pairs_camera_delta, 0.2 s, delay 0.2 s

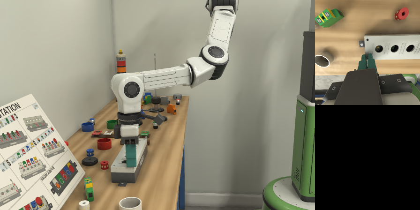R -77 169 991, 2 97 23, -5 -23 97, 7. Base. Camera 459, -3 -97 -23

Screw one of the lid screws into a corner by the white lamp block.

position x=+1 y=+0 z=+1 rotation rx=+0.3 ry=+10.8 rz=+2.5 grip=-7 | base forward=+0 left=+0 turn_left=+0.0
